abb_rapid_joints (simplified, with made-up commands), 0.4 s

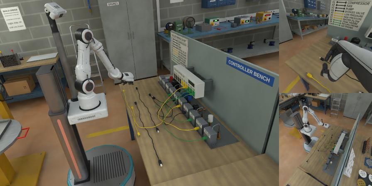R joints -37 10 147 -1 -33 51, 421 353 118, 0 50 -87, 97 22 12, 3, tips 24 49 155, 25 84 157, 9 62 105, -14 57 94, -31 56 84. Torso joints 546. Base. Camera 238 -1368 912, 15 87 -47, 97 -22 -11
MoveAbsJ [-36.6,9.5,146.9,-1.3,-33.0,51.3], v10, fine, tool0;
g_MoveTo 2.7;
Set_thumb [23.9,49.1,154.7];
Set_index [25.4,84.3,156.5];
Set_middle [9.1,61.7,105.5];
Set_ring [-13.9,57.1,93.6];
Set_little [-30.5,55.7,84.5];
Set_torso [546.4];
Set_base [0.0,0.0,0.0];

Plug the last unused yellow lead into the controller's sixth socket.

MoveAbsJ [-38.0,17.3,143.1,-12.1,-29.6,55.0], v200, fine, tool0;
g_MoveTo 2.6;
Set_thumb [24.0,49.1,154.7];
Set_index [25.4,83.8,156.3];
Set_middle [9.0,61.9,105.8];
Set_ring [-14.0,57.2,93.1];
Set_little [-30.2,55.7,84.5];
